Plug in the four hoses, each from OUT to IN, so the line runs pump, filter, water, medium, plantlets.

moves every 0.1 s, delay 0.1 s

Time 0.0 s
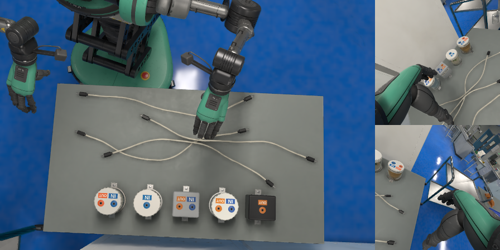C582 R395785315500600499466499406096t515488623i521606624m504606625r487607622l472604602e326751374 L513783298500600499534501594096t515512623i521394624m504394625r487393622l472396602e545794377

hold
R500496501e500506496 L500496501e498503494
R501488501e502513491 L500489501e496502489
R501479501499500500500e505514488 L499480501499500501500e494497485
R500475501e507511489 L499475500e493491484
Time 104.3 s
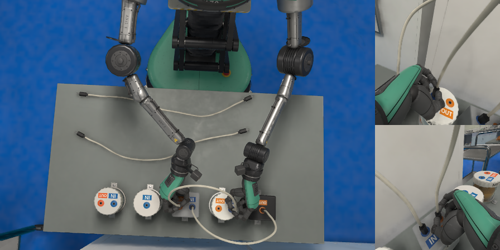C582 R497841229534568435414495450002t517534606i519558608m506545562r490543556l478542551e454792341 L540835227438562452444509583002t519465605i519442607m506455562r490457556l478458551e590814348

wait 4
R500501499t503520488i503481486 L500503500t500482491i505520486
R500499499t501510495i501490494 L500500500t500492496i502510494
R500499499t500499500i500499500 L500499500502500500500t501500500i501500500
R500498500i500501500 L500498500502500500500t500501500i500499500
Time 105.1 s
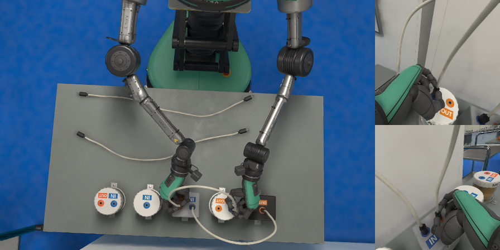C582 R497840229534568435414495450003t517534606i518558608m506545562r490543556l478542551e454791341 L540835227439563453444508583002t519466606i519442608m506455562r490457556l478458551e590813348

R500496500501500499500t500498500i500502500 L500497501503500499500t500502500i499498500
R500493500t500497500i500503500 L500495501504500499500t500503500i499498500
R500491500501500499500t500497500i500503500 L500493500505500499500
R500492501502500498500i500503500m500499502r500499501l500499501 L500493501506500498500t500501500
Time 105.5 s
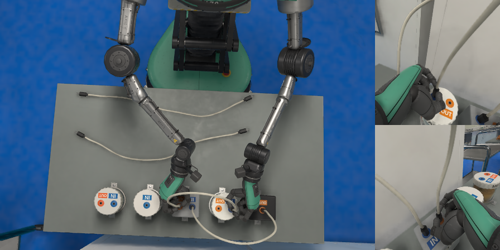C582 R497838229535569436414497450008t517530606i519562608m506545562r490543556l478542551e453790340 L540834227439566456444504583007t519469606i518439608m506455562r490457556l478458551e590811346

R500494500t501500500m500499506r500499502l501498504 L500494501505500498500i500498500m500501504r500501504l501502503
R500495500501500499500m500500507r500498506l501499503 L500496501504500499500t499500500m500501506r500501503l500501503
Ri499500500m500500506r500499504l501499505 Lm500500506r500502506l501503504
Rm500500506 Lm500500506r500501504l501501505
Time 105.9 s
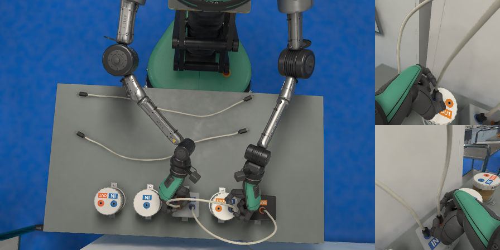C582 R497836229536569437413499450008t518530606i518563608m506544569r490541561l478540555e453790340 L540832227440570460444500583008t518469606i518437608m506455568r490459560l478460554e590809345

Rr500500502l500500503 Lt499500501m500500505r500500504
Rl500500502 Lm500501505r500499503l500500503
Rt500503500i500497500m500500502r500499504l501499502 Lt499498501i500503500r500501503l500500502
R500500501t500505500i501494500m500500501l501499502 L501500500t500495500i501505500
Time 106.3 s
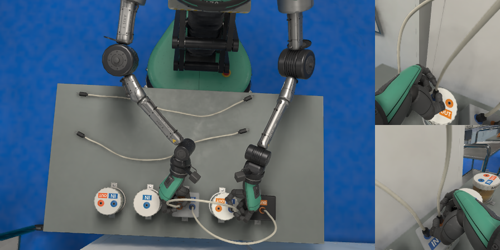C582 R497836229536569437413499450007t518531606i518563608m506544574r490540564l478540559e453790340 L540832227440570460444500583007t517469607i518437608m506456574r490459565l478461559e590809345

R499500502 L502500500
R498500502 Lt500499499i500502499
Ri500496499e499496499 Lt501494496i501507496m500500498r500499498l501500499
Rt500502500i500494500 Lt500499500i500505500m499500500r500500501l501500501
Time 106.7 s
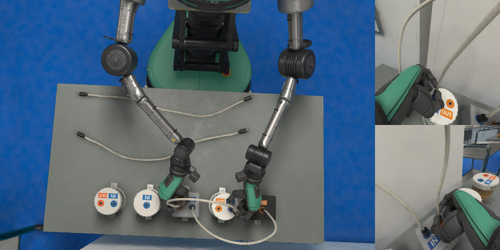C582 R496836230536569437413500450000t518535606i519557608m506544574r490540566l479539560e452789340 L541832227440570460444500583000t518464605i519443607m506456574r490460565l478461559e590809345

R500501500t500502500 L499502500t500499501i500501501m500500501r500500501
R501504499t500503500i500500499 L498504500t501494497i501506497m500500499r500500499l500500499
R502506498t500501500i500500499 L498506499t502484491i503515490m500500497r500500497l500500497
R502509498t501507495i502490494m500500499r500500499l500500499 L498508498t503478485i505521484r500500497
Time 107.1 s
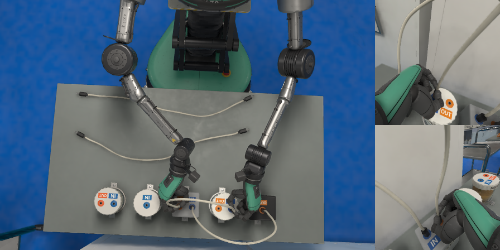C582 R496836229536569437413499450000t518537607i519556608m506544574r490540566l479539560e453789340 L540832227440569460444500583000t518463606i519444608m506457572r490460564l479461558e589809345

R502511498t502515490i504482489m500500497r500500497l500500497 L498511498m500500497r500500497l501500497
R501512499t503521485i506477483l501500497 L498514498i504521485m500500497r500500497
R501514499i505478484m500500497r500500497 L499516499m500500497r500500497l501499498
R502515499t502520487i505479485m500500497r500500497l501501497 L500518499m500500497r500500497l500499498
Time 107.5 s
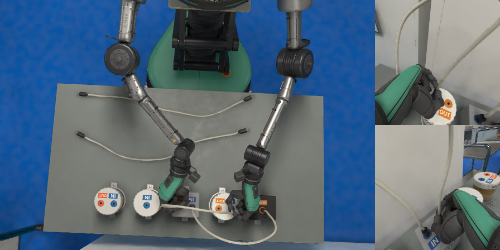C582 R496837229536568436413499450000t519538604i519554606m506544571r490540562l479539557e454790340 L539833227440569459444501583000t520461604i519444607m506457568r490460561l479460555e588809344

R502516500t502520488m500500497 L501518499
R502516501502500500500t502519489m500500497r500500497l500500498 Lt501480488m500500497r500499497l500500498
Rm500500497r500501497l500500498 L502517500
R502516500m500500497l500500498 Li504520487m500499497l500499498
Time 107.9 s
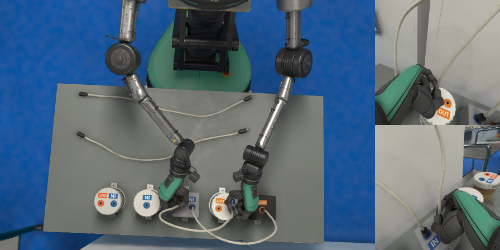C582 R496838229536568436413498450000t519538603i519554606m506544567r490540559l479540554e455790340 L539833227440568459445501583000t519461604i520444606m506456565r490459557l479460552e588809344

Rm500500497l500501498
Rm500500497r499501499 Lr500499499
Ri504479487m500501498l500501499
Rr500501499l500501499
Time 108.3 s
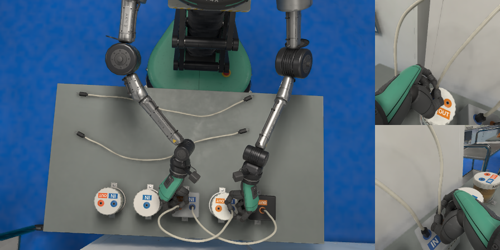C582 R496838229536568436413498450000t519538603i519554606m507544563r490541557l478541552e455790340 L539833227440568459445501583000t519461604i519444606m506455563r490458556l478459551e588809344

Rr500501499 Lr499498499
R503516500r500501499l500501499
R504517500r500501499 L504518500
R505518499 L505519500
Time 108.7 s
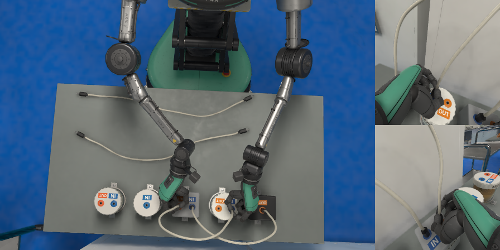C582 R496838229535568436413498450000t519538603i520554606m506545563r490542556l478542551e455790340 L539833227440568459445501583000t519461603i519444606m506455563r490457556l478459551e588809344

R505518499 L506519500
R505518499
Lt502481489
L504515499
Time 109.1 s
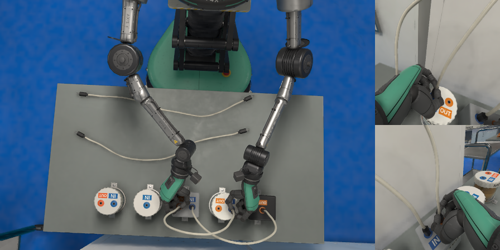C582 R497839228536569437413499450000t519538603i520554606m506545563r490543556l478542551e456790340 L539835227440568459445501583000t519461603i519445606m506455563r490457556l478459551e588810345

hold
hold
hold
hold
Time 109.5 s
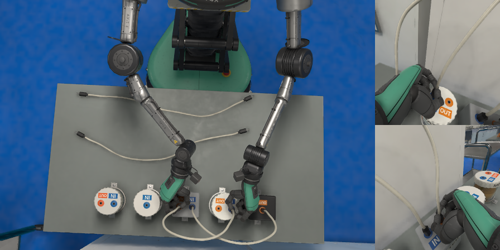C582 R497839228536569437413499450000t519538603i520554606m506545563r490543556l478542551e456790340 L539835227440568459445501583000t519461603i519445606m506455563r490457556l478459551e588810345

hold
hold
hold
hold
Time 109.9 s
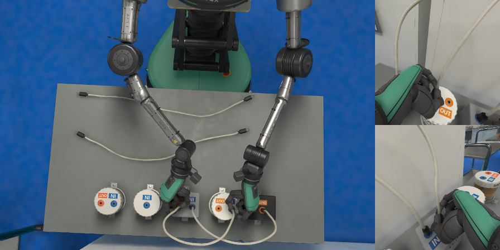C582 R497839228536569437413499450000t519538603i520554606m506545563r490543556l478542551e456790340 L539835227440568459445501583000t519461603i519445606m506455563r490457556l478459551e588810345

hold
R502507500501500500500t501518490i503480488 L502507500501500500500t501482489i504519488
R501501501500500500500t500510496i502489494m500499503r500499502l500499501 L500501500500500500500t500490496i502511494m500500503r500501502l500500501
R501499501t499497502i499504500m500498507r500498506l501499504 L500500500t499504501i500497500m500502507r500502506l500501503
R501500501t498490503i498513501m500500507r500498509l501498508 L501500501t498512503i498488502m500501508r501503507l500501505
R498499505t499488503i498514501m500500505l501498506 L504499503t498511502i498487501m500501507r500502507l501501504
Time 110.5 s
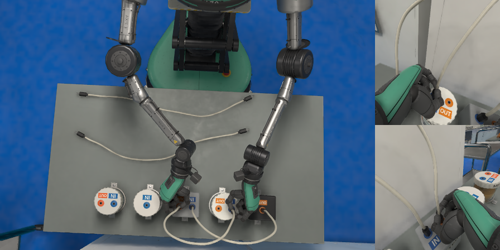C582 R497838228535569437413499450000t518537605i519557607m507543568r490541560l478541554e455790340 L540834227440568459445501583000t519463604i519443606m506457568r490459560l478459553e589811345

R493497511t499490503r500500504l500499504 L509497507t499510502m500499505
R483494521501500502500t500496500i500503500m500500504r500500502e467495507 L517495515501501498500t500504500i500498500l500500502
R475493529503498504500i500499500l500500501e458492510 L522494522502501495500t500501500r500500502l500500502
R465495530507497508500i500499500e456490514 L518497527504502490500i500501500
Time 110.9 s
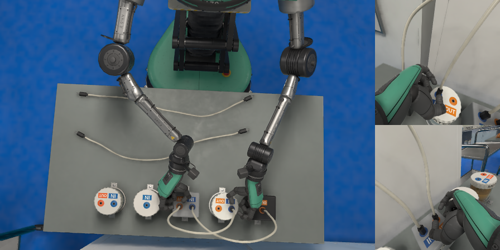C582 R493837235534570437414497450015t517526607i517569608m507543573r490540566l478539559e442789343 L545833231441570460445502584015t517474606i517432608m506456574r490460565l478460557e597813349

R459499528510495511500e460488515 L510501529506503486500l500500501
R456502526512494513500e464487516 L505506528507503484500
R455503524512494514500t500501500e468487516 L503506527508503484500l500501501
R455503523512494514500e471487516 L502506527508503484500
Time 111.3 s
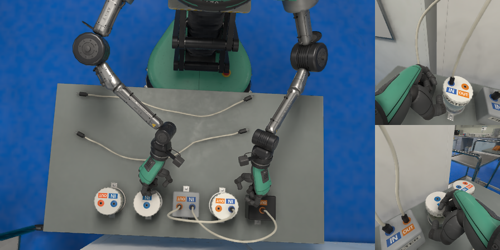C582 R475836247526583450418491443015t517526607i517568608m507544574r490540566l478539559e427783350 L549834244455583468449505586014t517474606i517432608m506456574r490460566l478460558e603812352

R455503524512494514500e473488517 L502506527507503484500
R456502524512494514500e475488518 L502506526507503483500l501500501
R457503524512495513500e478489517 L502506526507503483500
R458503523512495513500e481490517 L501506525508503484500e503495497
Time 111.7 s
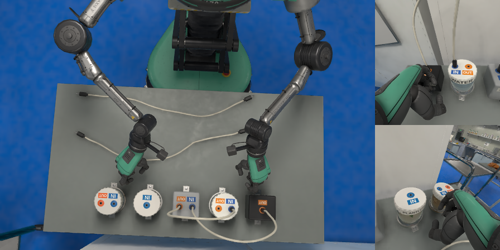C582 R456838258511594467426486435014t518526607i517568608m507544574r490540566l478539559e416778357 L551837255476595479453508588014t517474606i517432608m506456574r490460567l479461560e605812352

R460503522511495513500e483492516 L501508525508503484500e501495497
R463504522511495514500e486493515 L501508524507503484500e499496497
R467507521512494514500e489494512 L501509524507503484500
R470507520512494513500 L501508523507502484500
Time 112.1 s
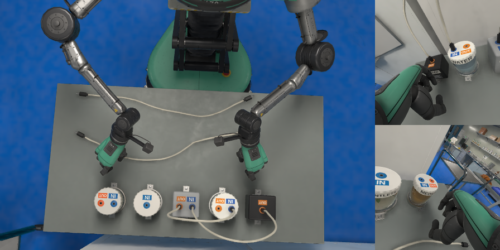C582 R438840268494598483434483427014t518526607i517568608m507544574r490540566l478539559e410775363 L553840266498599489459509591014t517474606i517432608m506456574r490460567l479461560e605810351

R472508519511495513500 L500509523508502484500
R474509519511495514500 L500510522508503484500
R476510518512495514500 L500510522507503484500
R479510517512495514500 L501511521507503484500
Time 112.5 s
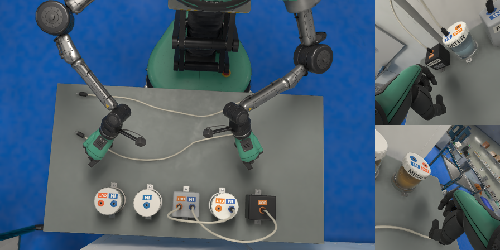C582 R426844277475597499444484419014t518526607i517568608m507544574r490540566l478539559e407775367 L554845276521598500465508593014t517474606i517432608m506456574r490460567l479461560e603810350

R481511517511494513500 L500511520507503484500
R482512517511494513500 L500512520508502484500
R482512517512495514500 L500513520507502484500
R483513517512495514500e501500499 L499513519507503484500
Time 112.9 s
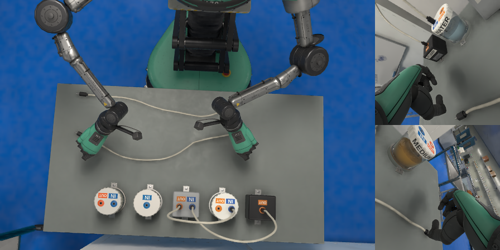C582 R417848284456589512453488412014t518526607i517568608m507544574r490540566l478539559e406775368 L555849285543590509470506595014t517474606i517432608m506456574r490460567l479461560e599811349

R484513516511495513500e501500498 L497512518507503485500e489495493
R486510514509495511500 L493510516506504488500e493471477
R489509511508496509500 L500509513505502489500e497454470
R490508510507497508500 L507508511504500490500e495464478
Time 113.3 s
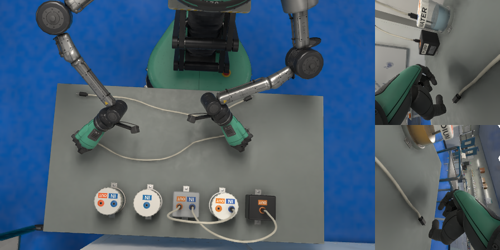C582 R410853291440577521461494408014t518526607i517568608m507544574r490540566l478539559e407776367 L554854293561578513476503597014t517474606i517432608m506456574r490460567l479461560e595801341

R492507509506497507500 L504507510504500492500e492481489
R493506508505498507500 L501506509504501493500e490487492
R495504506503499505500 L500503506e492489493
L500502503501500498500
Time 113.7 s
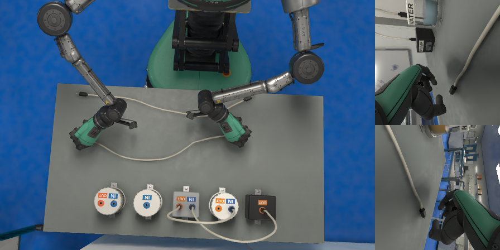C582 R406855295431568525465498406014t518526607i517568608m507544574r490540566l478539559e407777367 L556856297570569516476501597014t517474606i517432608m506456574r490460567l479461560e592794337

L500500500
R500499500
hold
R500502500500501500500 L500502501
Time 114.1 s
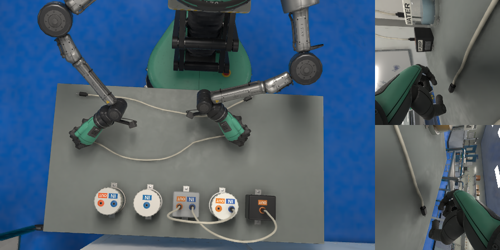C582 R406855295431568525465498406014t518526607i517568608m507544574r490540566l478539559e407777367 L556856297571568517476501597014t517474606i517432608m506456574r490460567l479461560e592794336

R500505499500503500500 L500506501500498500500
R499512499501507499500 L500512500501497500500
R499518498501510499500 L500518499501496500500
R499519497500509500500 L500520500500497500500
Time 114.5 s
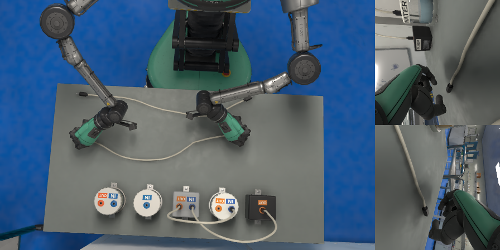C582 R405859295433568530458500409014t518526607i517568608m507544574r490540566l478539559e410780363 L556860297570568520473500596014t517474606i517432608m506456574r490460567l479461560e590797337

R500517499500505500500 L500516501
R500513500 L501511500500499501500
R500509501 L500508500
R500506500 L500505500500500500500
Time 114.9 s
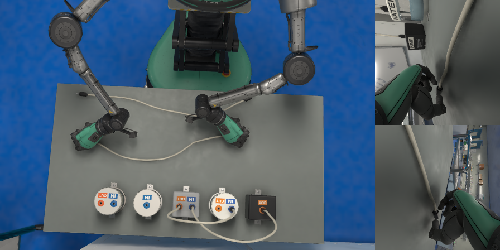C582 R405866295436568535452500412014t518526607i517568608m507544574r490540566l478539559e413783361 L556866297569569522470499596014t517474606i517432608m506456574r490460567l479461560e588800338

hold
R500501500
hold
Rt501504500i501495500 Lt500495500i500505500
hold
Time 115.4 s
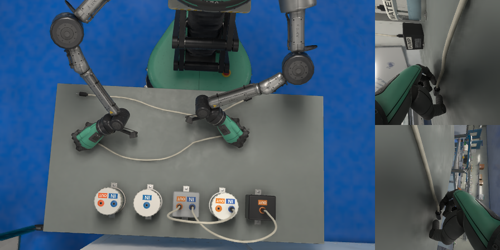C582 R405867295435568534452500412014t517527606i517568608m507544574r490540566l478539559e414783361 L556867298570568522471500596014t517473606i517433608m506456574r490460567l479461560e588800338

Rt501504500 Li501505500
Ri500495500 Li500505500
Rt500502500 Lt500499500i500505500
Rt500502500i500495500 Lt500498500i500505500
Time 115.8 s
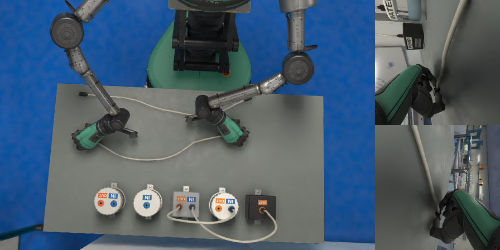C582 R405867295435568534453499412007t517531606i518562608m507544574r490540566l478539559e414783361 L556867297570568521471500596006t517468606i518439608m506456574r490460567l479461560e588800338

Rt501503500i501495500 Lt500497500i500501500
Rt501503500 Lt501496498i501505498m500500499r500500499l500500499
Rt500499500i500499500 Lt502488493i503513492m500500497r500500497l500500497
Rt501508495i501492495m500500498r500500498l500500499 Lt503480488i505520487
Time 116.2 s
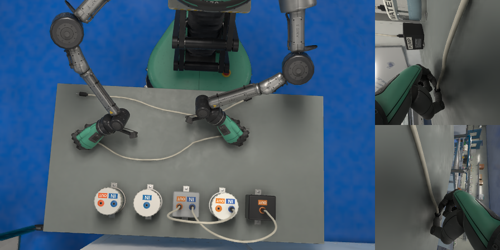C582 R405866295435568534452499412003t517533607i518559608m507544574r490540566l478539559e414783361 L556867297570569521471500596004t517467606i518441608m506456574r490460566l479461559e588800338

Rt502517490i503484489m500500497r500500497l501500497 Lt503479487i504520486m500500497r500500497l501500497
Rt503521487i504480486m500500497r500500497 Lt503477486i503521487m500500497r500500497
Rm500500497r500500497l501501497 Lt503479487i504519488m500500497r500500497l501499498
Rt503522487i504479486m500500497r500500497 Lt503477485i505521486m500500497r500500497l500500498
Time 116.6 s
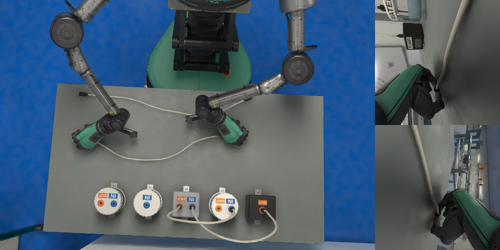C582 R405866295435568534452499412002t518534606i519559607m507544571r490540563l479539557e414783361 L556867297570569521471500596002t518466607i519442608m506456570r490460562l479461556e588800338

Rm500500497r500500497l500500498 Lm500500497r500500497l500500498
Rm500500497r500500497l500500498 Lm500500497l500500498
Lm500500497r500499498l500499498
R500498500500501499500t503522486m500500497r500501497l500501498 L500497500499499501500
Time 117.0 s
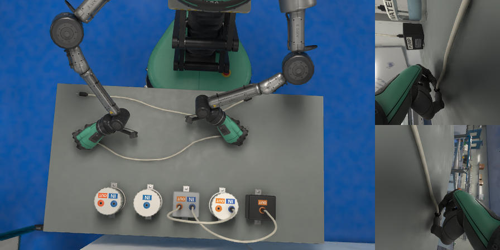C582 R405866295435568534453499412002t517534606i518559608m507544567r490540559l479540554e414783361 L556867298570569522471500596002t517466607i518442608m506456566r490461559l479460553e588800338

R501492500499501497500 L499491500497497502500m500499498r500499498l500499499
R502482498496502494500t503520487i505480486m500500497l500501498e491487507 L499482499493495503500t502480486i504519487m500499498l500499499e506492497
R503473496494503490500t502516491i504484490m500500497r499501498l500501498 L501475499489492505500t501484489i503516490m500499498r500499498l500499498e507481493
R504469494493504486500t501511493i503488493 L503473500487490507500t501488492i502512493m500499498e507471490
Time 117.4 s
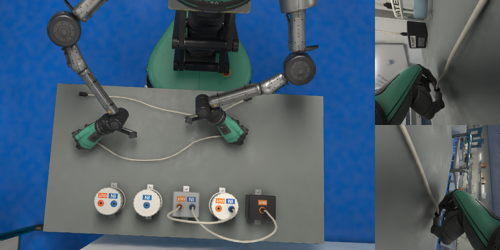C582 R406862294441574533451499413002t518534607i518558608m507544564r490541557l478541551e410779364 L555862297566573520466505594003t518466607i519442608m506455563r490459557l478459551e590796337

R504470493492504485500t500510494i502489494m500501499l500501499 L504475500487489508500t501490493i501510494r499499499l500499499e506469490
R504473492492504485500r500502499 L504478499487489508500t501487492i503512493r499498500e506471492
R503474492492504484500r500502500 L504479499487488507500t501485490i503514491m500501501e505474494
R503473491492505484500 L504478499487488507500t501487493i501512493e504474495
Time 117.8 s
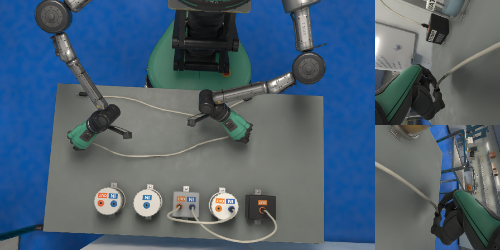C582 R408850291460588527446501416003t517534606i518558608m507545562r490543555l478542550e404774371 L556852297554583514450518585003t518466606i522442608m506454561r490458556l478458550e593783334

R504474492492505485500 L505478500487489507500t502491495i499510494e506476497
R505474491492504485500 L505479499486489507500e507477498
R506475490492504484500 L505479499486489508500t502490494i501510494e506479499
R508476489492504484500 L504479498487489508500l500501501e506481500
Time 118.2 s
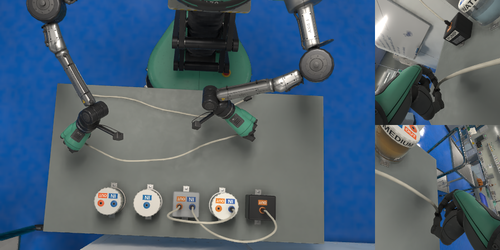C582 R411840286483597517441504419003t517534606i518558608m507545562r490543556l478542550e401771376 L558844296543590504434528570002t517466606i521442608m506455562r490457556l478457550e596773333

R510476487492505485500 L505479496487489507500e506482501
R512478485492505485500 L506481494487489507500e506485501
R514479483492504484500 L506482493487489507500e507487502
R517481480492504484500 L506483492487489508500e506485502
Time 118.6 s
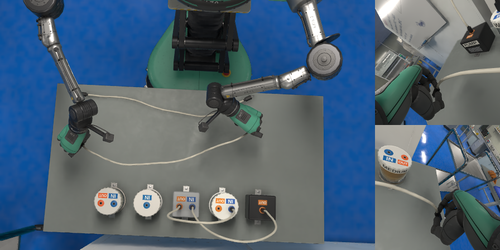C582 R417830280507600506437509423003t517534606i518558608m507545562r490543556l478542550e400769377 L559835294533594492421532552003t518466606i518442608m506455562r490457556l478458551e599767333

R521482476492504485500 L506482490486489508500e503478502
R525485474492504485500 L508484488486489507500e502478502
R529485471492504485500 L508484486487489507500e502485502
R531488470492504485500 L508486484487489507500e504493502
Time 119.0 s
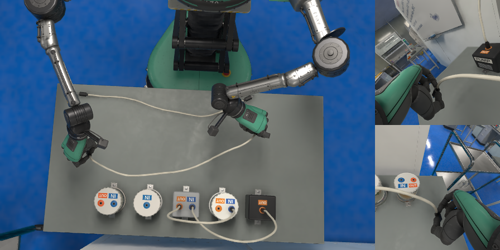C582 R427823269529596493436514425003t517534606i518558608m507545562r490543556l478542550e403769372 L562828289525594477411532532003t518466606i518442608m506455562r490457556l478458551e600759334

R534489469491504486500 L508486482487490507500
R538492470490504487500 L509488481488491507500
R542496473490503489500t502512494i503487492l500499501 L509489480488491507500
R545502477490502493500t502515492i503485490 L511491478487491507500
